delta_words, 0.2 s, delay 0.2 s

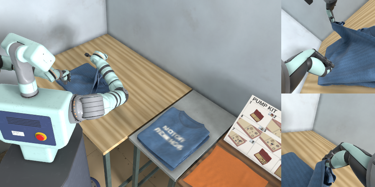R -212 1031 1355, -28 89 35, 56 -14 82, 0, tips 12 33 105, 19 41 105, 3 41 106. L -407 1077 1214, 5 98 20, -28 21 -94, 0, tips 11 -39 101, 20 -41 105, 2 -41 105. Base. Camera 1174, 3 69 72, 100 -5 0

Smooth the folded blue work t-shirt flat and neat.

R right 3 down 3 near 1 tipleft 1t503524490i497485492m501491495 L right 0t498501500i500500500m501498501 B500500500
